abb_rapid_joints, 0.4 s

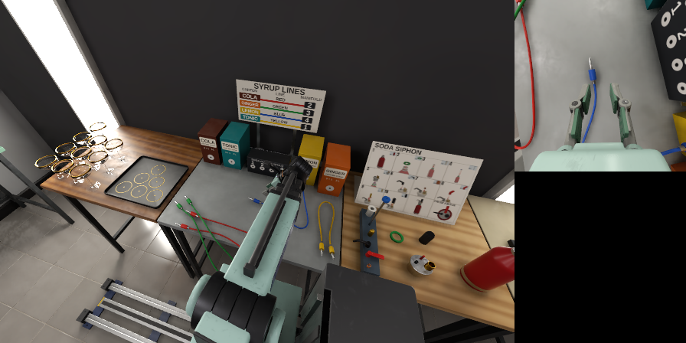R joints 96 83 25 35 33 -82 -90, 118 -537 101, 54 -10 -84, -18 -98 0, 33. Torso joints 714. Base. Head -73 45. Camera -21 92 857, 21 -68 -71, -96 -29 0
MoveAbsJ [96.0,83.1,25.3,35.4,33.3,-81.6,-90.3], vmax, fine, tool0;
g_MoveTo 32.7;
Set_torso [714.3];
Set_base [0.0,0.0,0.0];
Set_head [-73.1,44.9];

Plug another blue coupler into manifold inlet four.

MoveAbsJ [94.0,80.7,28.1,38.2,33.6,-82.6,-95.8], vmax, fine, tool0;
Set_base [-0.3,0.0,0.0];
Set_head [-73.0,44.9];
